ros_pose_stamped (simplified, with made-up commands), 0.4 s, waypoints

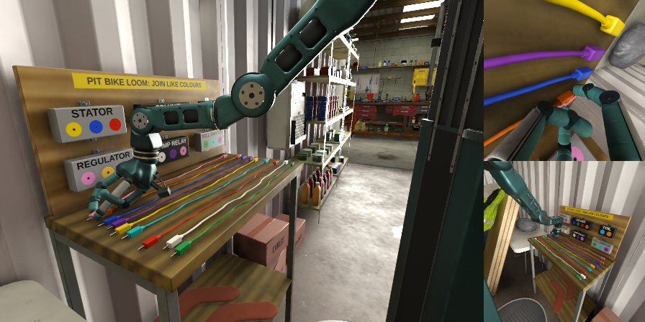R 650 152 6, 44 62 -65, 35 55 76, 37, tips 0 30 106, 22 13 153, -22 13 153. Base. Camera 203 560 267, 25 -93 -27, -97 -25 -2
pose: {position: {x: 0.6497, y: 0.1516, z: 0.0055}, orientation: {x: 0.261, y: 0.871, z: 0.395, w: 0.135}}
gripper: {position: 0.0371}
thumb: {thumb_x: 0.0000, thumb_y: 0.0298, thumb_z: 0.1063}
index: {index_x: 0.0218, index_y: 0.0126, index_z: 0.1528}
middle: {middle_x: -0.0222, middle_y: 0.0128, middle_z: 0.1527}
base: {forward: 0.0000, left: 0.0000, turn_left: 0.000}

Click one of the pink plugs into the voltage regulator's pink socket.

pose: {position: {x: 0.6507, y: 0.1442, z: 0.0058}, orientation: {x: 0.210, y: 0.890, z: 0.395, w: 0.092}}
gripper: {position: 0.0368}
thumb: {thumb_x: 0.0000, thumb_y: 0.0302, thumb_z: 0.1055}
index: {index_x: 0.0218, index_y: 0.0124, index_z: 0.1528}
middle: {middle_x: -0.0220, middle_y: 0.0125, middle_z: 0.1525}
